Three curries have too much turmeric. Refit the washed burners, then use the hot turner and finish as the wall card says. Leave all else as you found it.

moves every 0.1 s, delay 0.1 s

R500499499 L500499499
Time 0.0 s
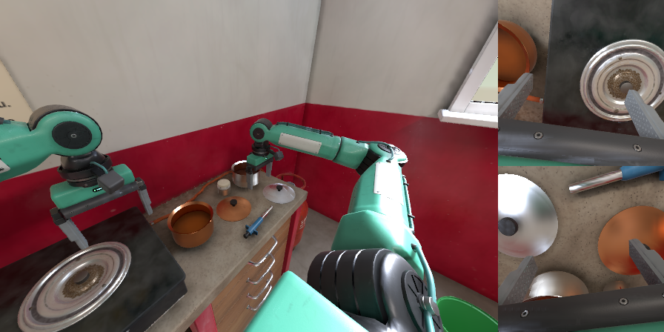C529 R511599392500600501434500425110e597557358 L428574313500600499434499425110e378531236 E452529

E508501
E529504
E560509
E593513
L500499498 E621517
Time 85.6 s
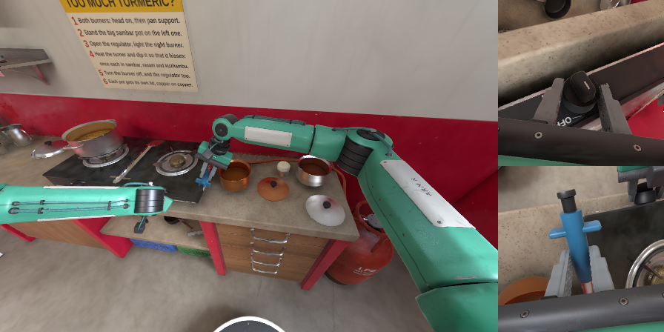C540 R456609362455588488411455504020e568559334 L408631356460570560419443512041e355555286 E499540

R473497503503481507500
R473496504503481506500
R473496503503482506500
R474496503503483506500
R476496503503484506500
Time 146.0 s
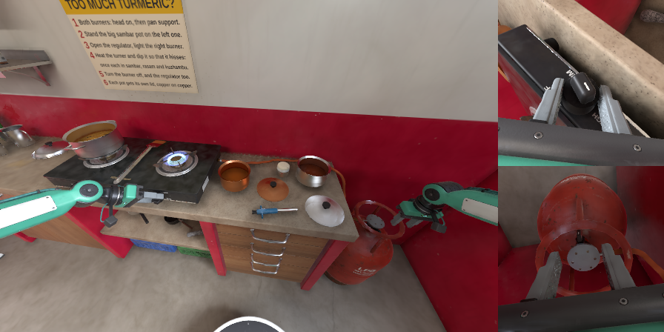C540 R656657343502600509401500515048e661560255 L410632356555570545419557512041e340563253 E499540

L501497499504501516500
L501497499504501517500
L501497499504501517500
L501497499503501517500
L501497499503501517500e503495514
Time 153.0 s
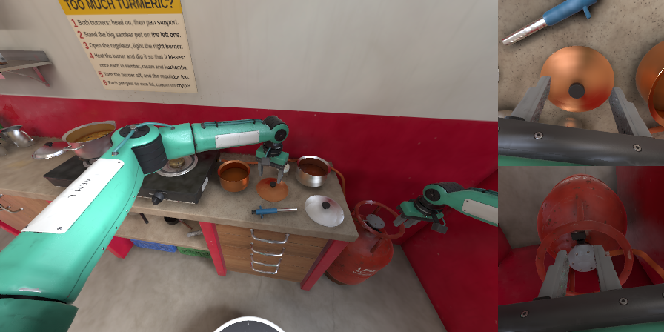C540 R656658342501600509401500515030e660561254 L520618372500600500414500551071e436555331 E499540

R495487500 L502504504500500500495
R490474502 L504510508500500500490e513505500
R485461503 L506514511
R481454503500500500505e501493496 L507516514500500500493
R476450502 L509520516
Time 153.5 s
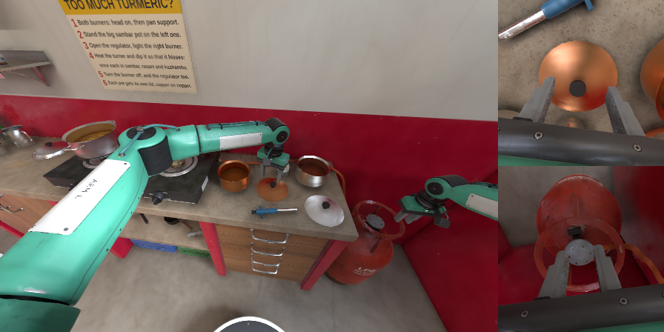C540 R652646343501600509401500515030e661559250 L522623376500600500414500551054e442558331 E499540

R471451502499500500508 L509522517
R466454501 L507522511
R462456501498500500510 L503519506
R457460499 L501517503
R453465497498500500509e496489516 L500516501501500499500e506508499
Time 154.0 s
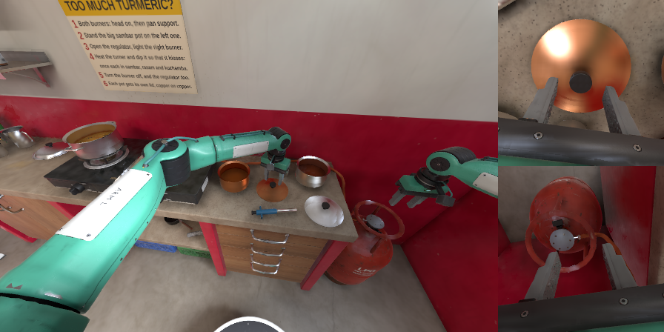C540 R635622344501600507401500515051e661557252 L526635382500600500414500551054e450566330 E499540

R451471496 L500514499e504509499
R449476497498500501507 L499511499
R445485496497500501500 L499506499
R443493496
R443501496498500500500e488488534
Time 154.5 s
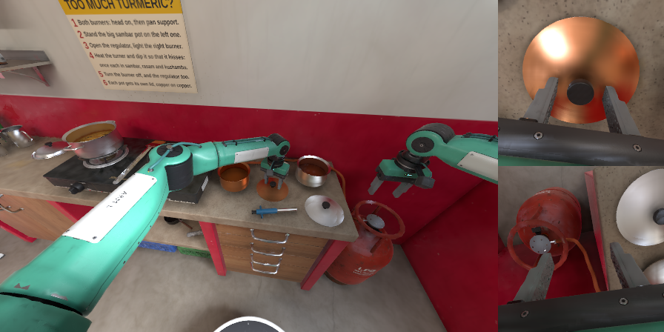C540 R608610343501600504401500515067e657551264 L526640383501600500414500551054e450568330 E499540

R444507496e485487536
R447513497498500501500
R451516497498500501503
R462514497
R473509497 L500499499
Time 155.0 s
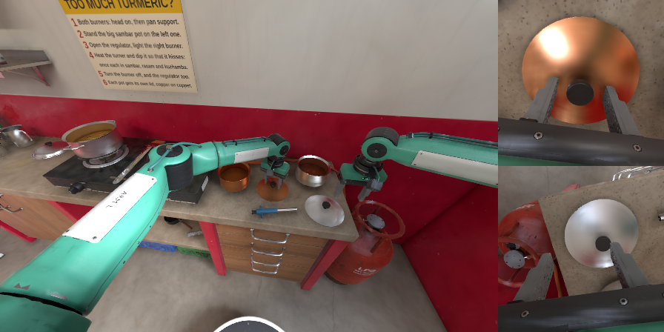C540 R580616341500600500401500515070e649546282 L526640383501600500414500551054e450568330 E499540

R486504498
hold
hold
L499499499500500500460
L499499499500500500460
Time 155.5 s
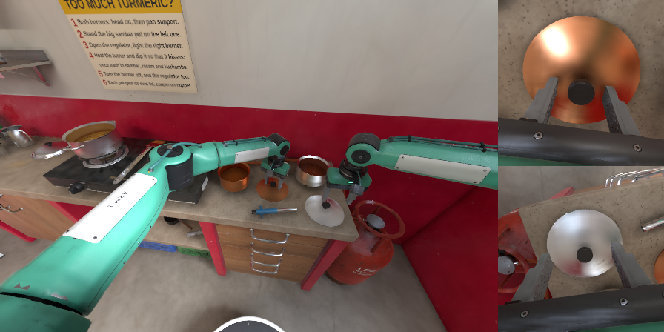C540 R575617341500600501401500515070e648547285 L526640383501600500414500551053e451568330 E499540

L499499499500500500460
L499499499500500500490
L498499499500500500490
L499499499500500500490
hold
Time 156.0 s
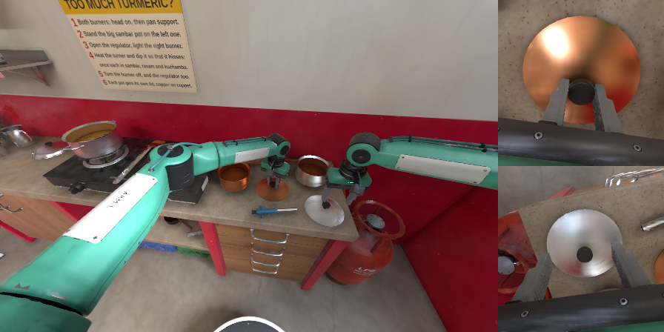C540 R575617341500600501401500515070e648547285 L526640383500600500414500551028e451568330 E499540

hold
hold
hold
hold
R500504504499500500496 L499488499
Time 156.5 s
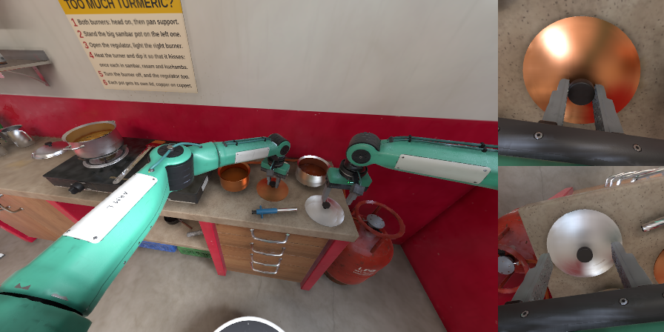C540 R575617341500600501401500515070e648547285 L526640383500600500414500551028e451568330 E499540

R501510509500500500490 L499476499
R502515513 L498462499
R502517514500500500494 L498453498e499474502
R503519517 L497447499
R503522518 L493449500500499500500
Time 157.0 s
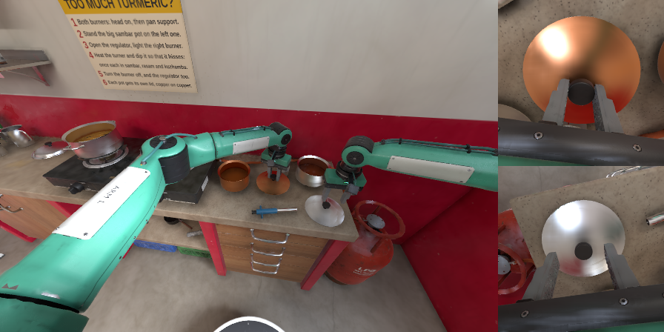C540 R576625347499600500401500515054e645549289 L526623382501600500414500551028e448557331 E499540

R502522513e492504512 L478461504500497500500
R500520507e494503509 L462474508500495500500
R499517503501500499500e496507507 L451488510500494500500
R499515501501500499497e496507506 L447497511500494500500
R500514500 L447502511500493500500e464501499
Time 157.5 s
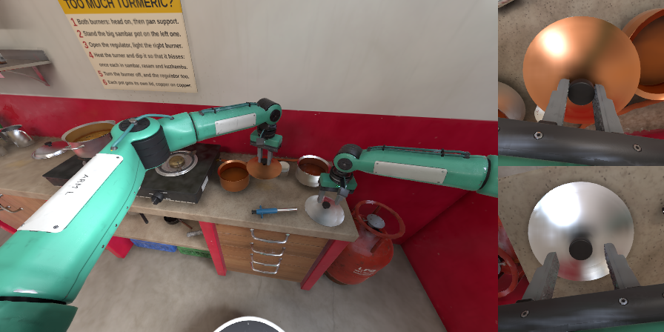C540 R577636352500600500401500515054e643552293 L510609386501600501410500544028e432551331 E499540

R500511500 L448502511500493500500e465502497
R500506499 L451503510500494500500e468502496
Re500506501 L456509508500495500500e474505496
L470513506500496500500
L485516502
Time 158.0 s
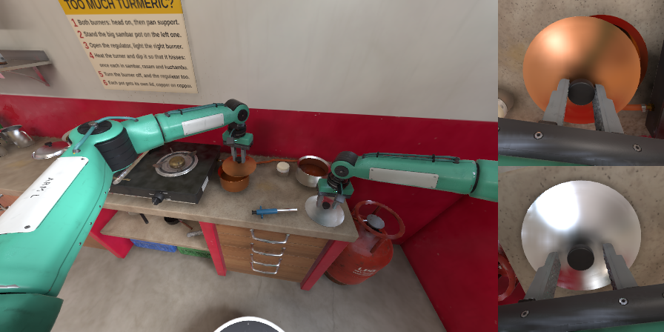C540 R578641353500600500401500515051e643554294 L485612392501600501406500534028e415553328 E499540

L495517500
L498514499
L499507499
hold
hold
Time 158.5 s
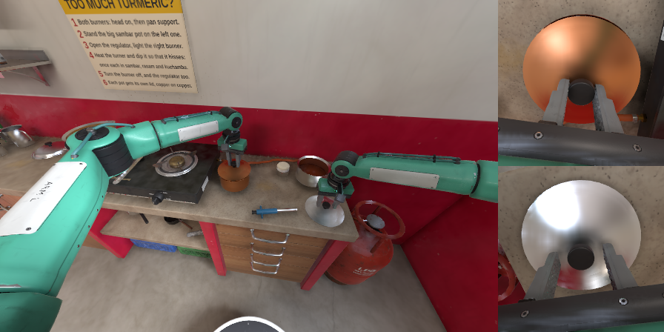C540 R578641353500600500401500515051e643554294 L482618392501600500406500533028e414556329 E499540

R499499500500500500460
R499499500500500500460
R499499499500500500460
R499499499500500500471
hold
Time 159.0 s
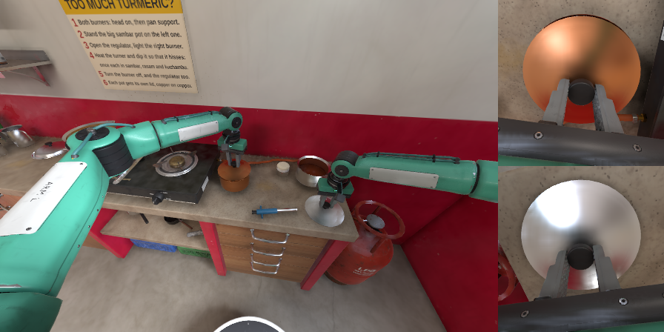C540 R577641353500600500401500515028e643554294 L483618393501600501406500533028e414556329 E499540

hold
hold
hold
R499491499 L499503499500500500530
R499483499
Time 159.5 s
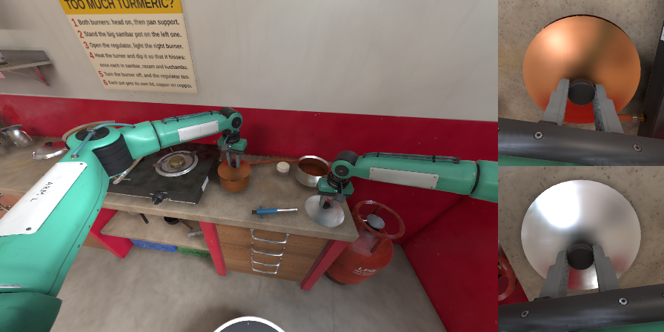C540 R578640353500600500401500515028e643554294 L483618393501600501406500533028e415556329 E499540

R499476499
R499471499 L499497498
R499466498 L499487498
R499463499e500487498 L499477498
R499462501e499485499 L496464495
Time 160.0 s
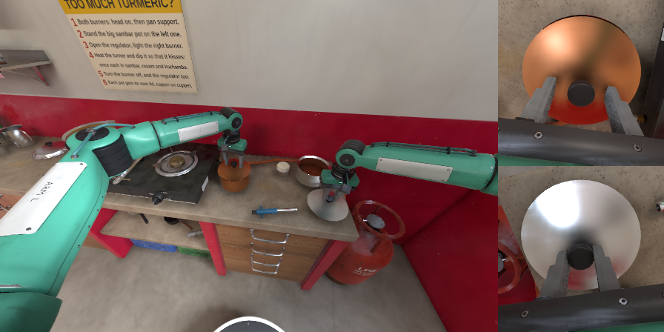C540 R578626352500600500401500515028e644549291 L482616392501600500406500533058e414554328 E499540

R499462503e498486500 L492456489
R498467509e494488505 L484459478
R498474518 L478466468
R497481526 L473472463
R497487531 L471475461e462486482
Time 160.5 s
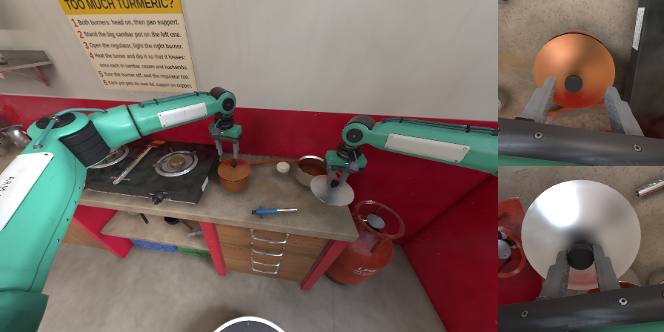C540 R577610359500600500401500515028e641543294 L475597382501600501406500533058e400544323 E499540

R497494534 L469479461500499500500e461487479
R498498535 L467480461501498500500
R498500536 L463484464501496500500
R497501536 L459488467502494500503
R497501536501500500500e476502523 L456492470504493500500
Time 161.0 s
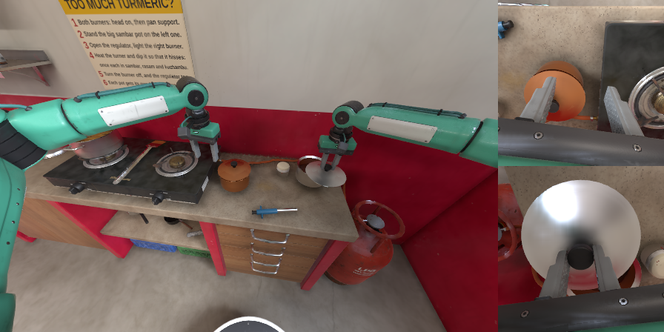C540 R576608378500600499401500515028e631543305 L458587363501600504404500529058e378540309 E499540

R498502535e475501522 L454495472505492500500
R498503534 L453496474505492500500
R498505531 L453496475505492499500e462505458
R499508522 L453496475505491499500e466504456
R500511512 L453497474505491500504
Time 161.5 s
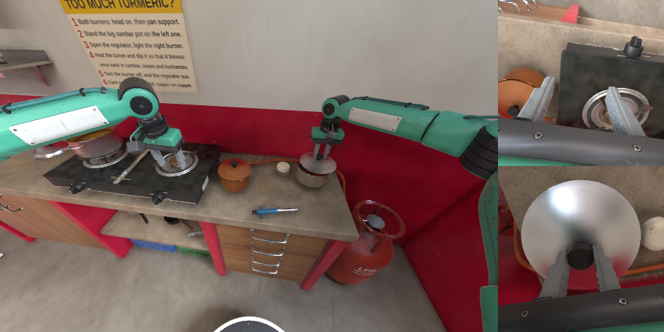C540 R576611396500600500401500515028e620545315 L434585348501599514401499515061e356542286 E499540

R501512506 L454496474505491500500
R500512504 L454496474505491500500
R500511501 L454496474505492500500
R500509500 L453496475506492500503
R501505499 L454495475506491500500
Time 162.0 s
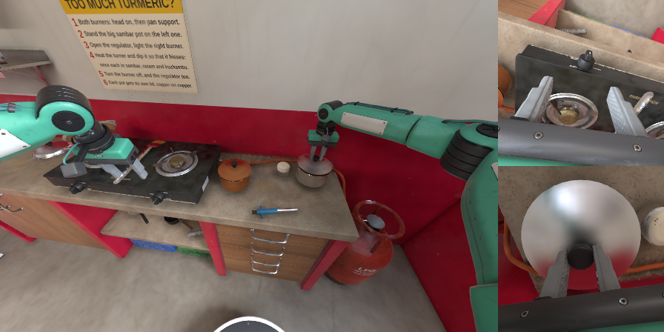C540 R575617399500600500401500515028e618548317 L409583335498597524400499499069e342550257 E499540

L454496475505491500500
L456496475505492500500
L458496477505492500500
L468497482504494500500
L479497488502496500500
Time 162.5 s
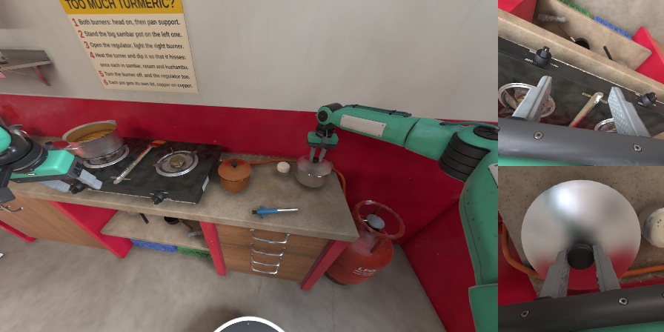C540 R576618399500600500401500515028e618548317 L386582323495594533401500483068e338559231 E499540

L490498494501498501500
hold
hold
L501499499
hold
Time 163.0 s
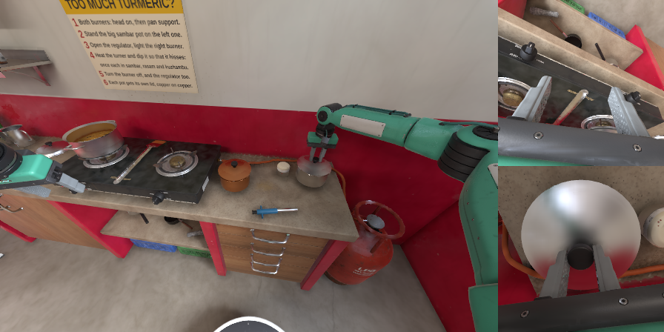C540 R576619399500600500401500515028e618548317 L382581320493594534402500481068e338560228 E499540

hold
R501499498 L502499499
hold
R502499499 L502498499
R501499499
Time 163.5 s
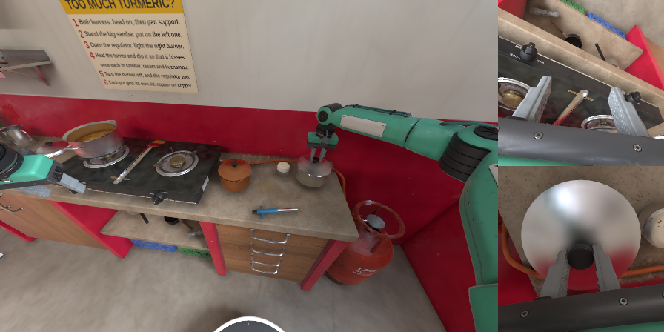C540 R576619399500600500401500515028e618548317 L382581320493594534402500481068e338560228 E499540

hold
hold
R501499499500500501530
hold
R501499499500500500500
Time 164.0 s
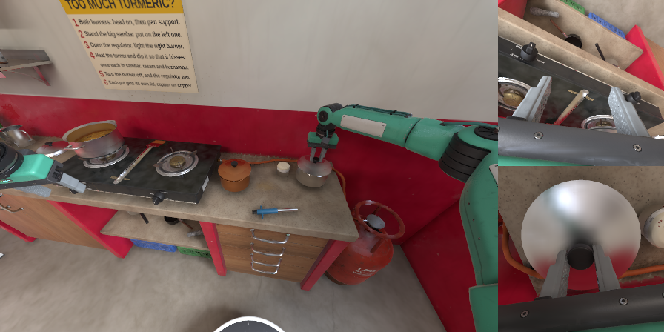C540 R576619399500600500401500515043e618549317 L382581320493594534402500481068e338560228 E499540

hold
hold
hold
R500494499
R500485499
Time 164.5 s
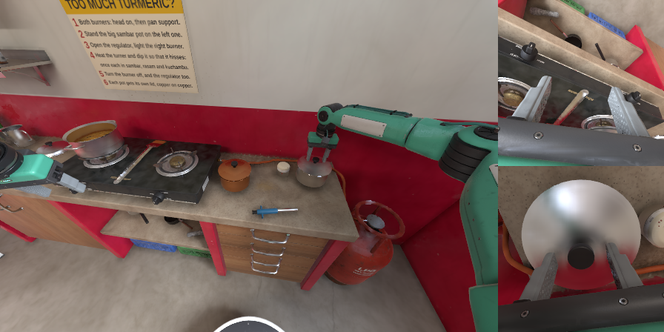C540 R576618399500600500401500515058e618548317 L382581321493594534402500481068e338560228 E499540

R501473496e500487498
R502463491500499500500e504482494
R503462480500498500500e512482488
R504471466500497500500e522485480
R506481456500496500500
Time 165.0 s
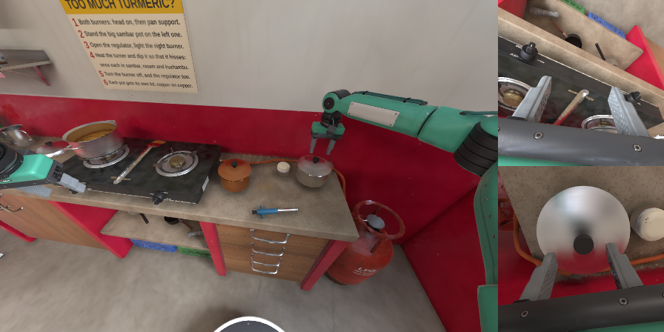C540 R576604395500600500401500514058e622541314 L382581320493594534402500481068e338560228 E499540

R507487451499496500500
R506490449499496500500
R506491449499496500500e527497470
R506492449499496500500
R506491449499496501500
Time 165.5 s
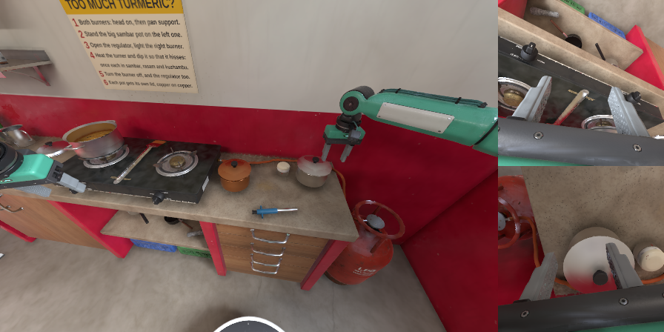C540 R579597371500600501400500507058e637538298 L382581321493594534402500481068e338560228 E499540

R506491450499496501500
R506492452499496500500
R505493460499496500500e515503476
R504495471499497500500e510500482
R502497482
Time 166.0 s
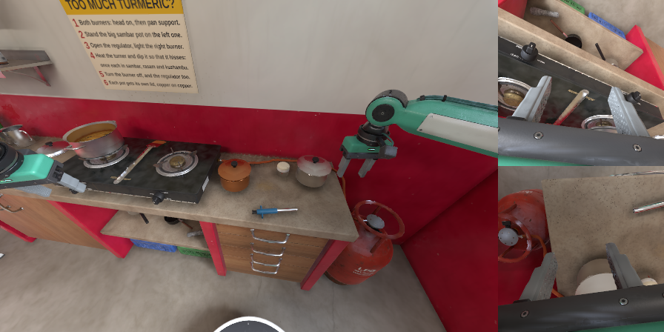C540 R582592345500600501400500499058e650540280 L382581321493594534402500481068e338560229 E499540

hold
hold
hold
hold
B500501500
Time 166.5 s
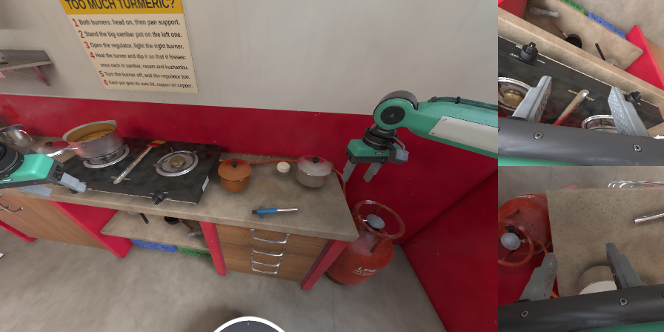C540 R582592342500600500400500498058e651540279 L382581321493594534402500481068e338560229 E499540

B501506499
B503512498
B505519497
B507526497
R498499499 B508532496
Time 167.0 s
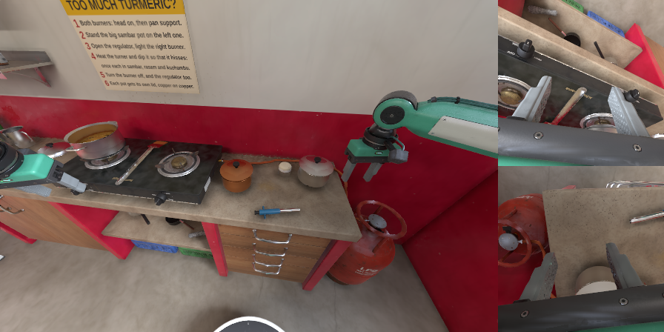C540 R582592342500600500400500498058e648540280 L382581321493594534402500481068e336560229 E499540

B509537494
B511543493
B513549493
B514553492
B514557492
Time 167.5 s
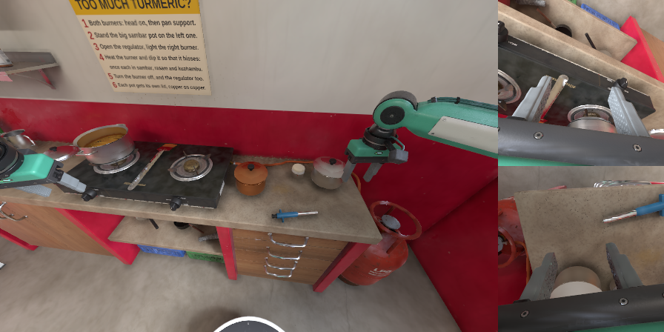C540 R582592342500600500400500498058e647540279 L382581321493594534402500481068e335560230 E499540

B515561491
B517565490
B517567490
B517569490
B518571490
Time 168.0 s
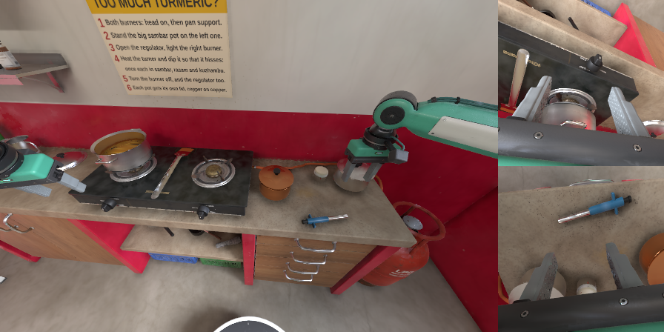C540 R582592342500600500400500498058e647540279 L382581321493594534402500481068e334560230 E499540

B519571490
B519572489
B518572489
B518570490
B518569490
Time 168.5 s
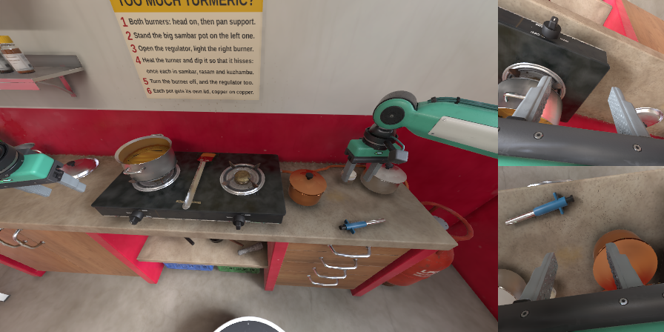C540 R582592342500600500400500498058e647540279 L382581321493594534402500481068e335560230 E499540

B517566490
B516564491
B515560491
B515556491
B513552492
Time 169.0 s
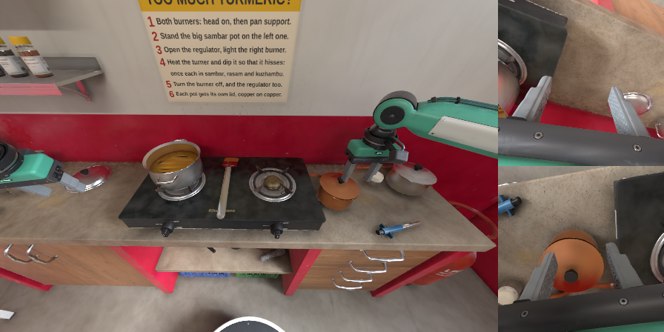C540 R582592342500600500400500498058e651540279 L382581321494594534402500481068e339560229 E499540

B512547494
B511542494
B509536495
B507531495
B506524496
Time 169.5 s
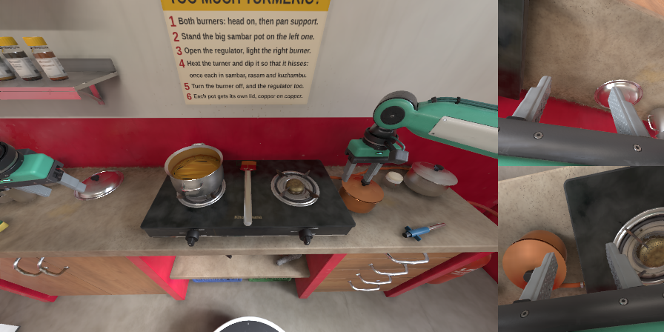C540 R583592342500600500400500498058e650540279 L382581321494594534402500481068e337559229 E499540

B505517497
B503511499
hold
hold
hold
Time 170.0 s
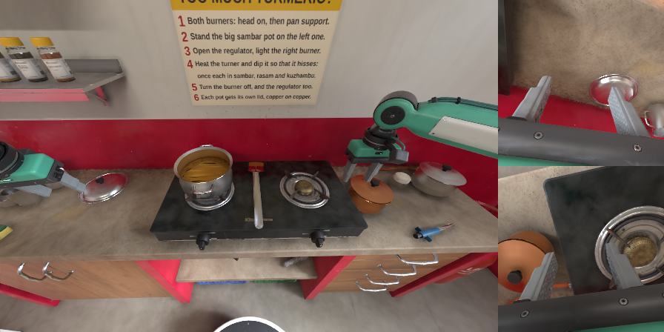C540 R583592342500600500400500498058e651540279 L382581321494594534402500481068e339560228 E499540

hold
hold
hold
hold
hold
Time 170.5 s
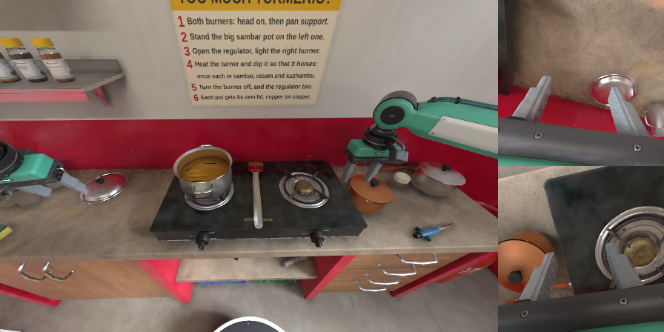C540 R582592342500600500400500498058e651540279 L382581321493594534402500481068e338560229 E499540

E509500
E532500
E560500
E578500
E573500
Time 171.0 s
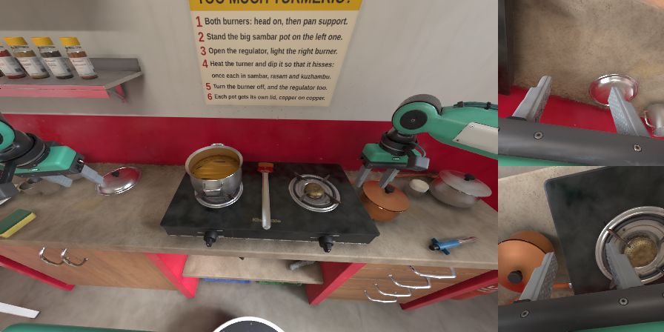C540 R598592329500600500401500513058e656540256 L397581337499594535400500496068e340560253 E508540

E549500
hold
hold
hold
hold
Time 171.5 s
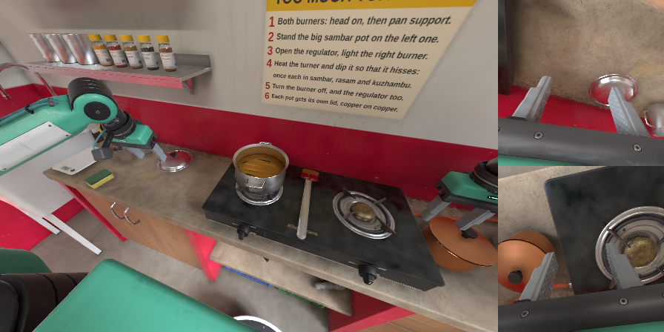C540 R617592305500600500406500534058e659540222 L423581357506594534401500517068e349560287 E520540

hold
hold
L496504507
L491511516500499500500
L486518526
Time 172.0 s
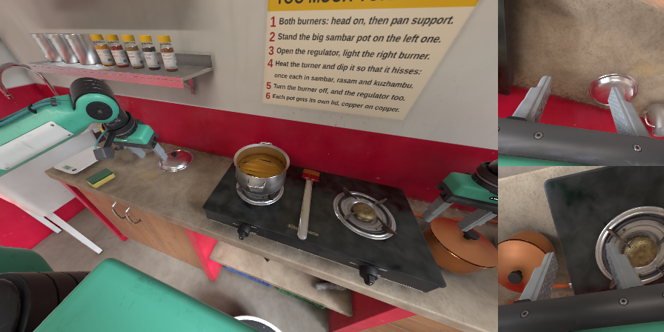C540 R617592305500600500406500534058e659540222 L422582360506594534401500517068e349560287 E520540

L483522533500498500500
L481525537
L479526539501498500500
L479526539501498500500
L480526539
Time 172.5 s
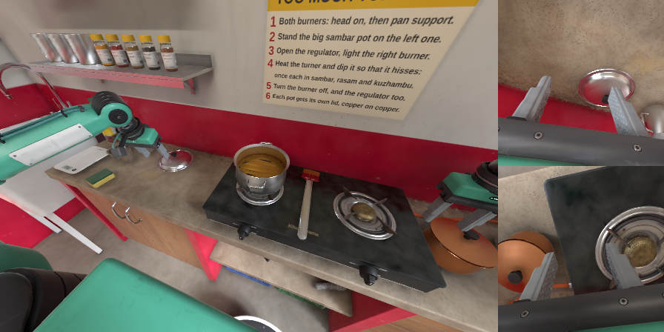C540 R617592305500600500406500534058e659540222 L412595378505594534401500514068e350559291 E520540

L480526539500498500500
L480526540
L480526540501498501500
L480526539501498501500
L481525537501498500500
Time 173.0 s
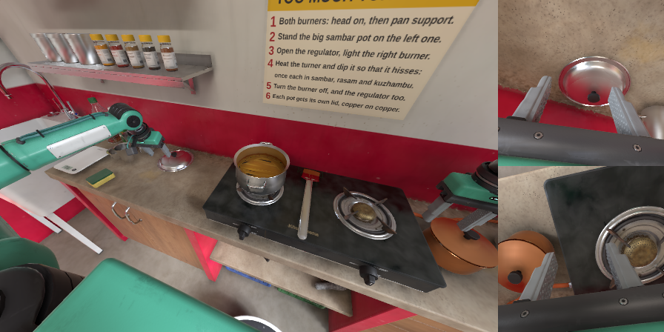C540 R617592305500600500406500534058e659540222 L401610400504594534401500511068e355559301 E520540

L482522535501498500500
Re500500501 L486517527e512498520
L491511518501499500500
L495503509
hold
